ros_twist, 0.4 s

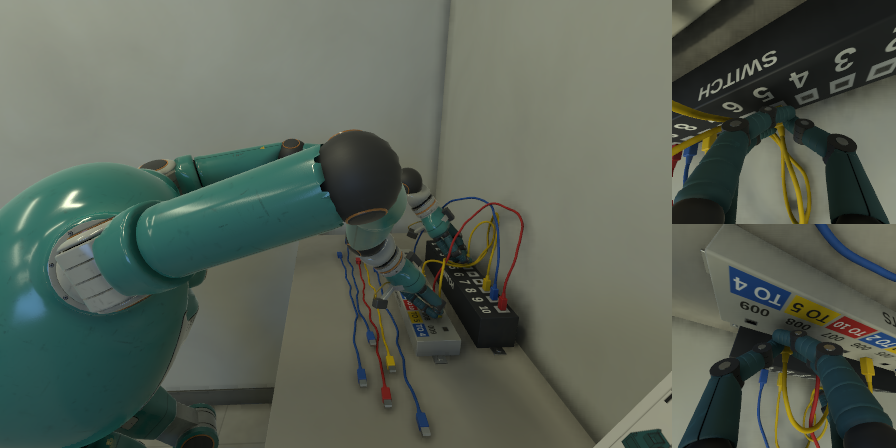R 619 -156 59, 65 -4 -76, -14 97 -18, 0, tips 0 -8 144, 12 -4 143, -12 16 148. L 778 -25 95, 56 -28 -78, 64 74 21, 0, tips 0 7 143, 12 4 141, -12 -15 146. Base. Camera 226 -723 479, 29 90 -33, 95 -31 -1

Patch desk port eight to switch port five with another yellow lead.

right_twist: {linear: {x: 0.000, y: 0.000, z: 0.000}, angular: {x: 0.00, y: 0.00, z: 0.00}}
right_gripper: {position: 0.007}
right_thumb: {thumb_x: 0.000, thumb_y: -0.025, thumb_z: 0.004}
right_index: {index_x: 0.000, index_y: 0.027, index_z: 0.003}
right_middle: {middle_x: 0.000, middle_y: 0.026, middle_z: 0.003}
left_twist: {linear: {x: 0.000, y: 0.000, z: 0.000}, angular: {x: 0.00, y: 0.00, z: 0.00}}
left_gripper: {position: 0.020}
left_thumb: {thumb_x: 0.000, thumb_y: 0.083, thumb_z: 0.036}
left_index: {index_x: 0.000, index_y: -0.063, index_z: 0.022}
left_middle: {middle_x: 0.000, middle_y: -0.055, middle_z: 0.023}
cmd_vel: {linear: {x: 0.000, y: 0.000}, angular: {z: 0.000}}
